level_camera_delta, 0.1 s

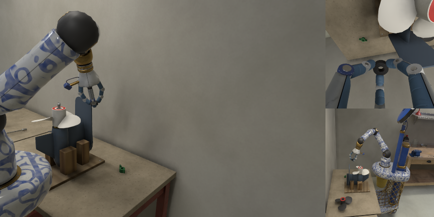R -268 295 990, 14 95 29, -32 -24 92, 26, tips 0 -19 147, 19 12 146, -19 11 146. Base. Camera 635, 3 29 96, 100 -9 0

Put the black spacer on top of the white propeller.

R451479493488494507485t500507497i491494496m509495496 B500500500
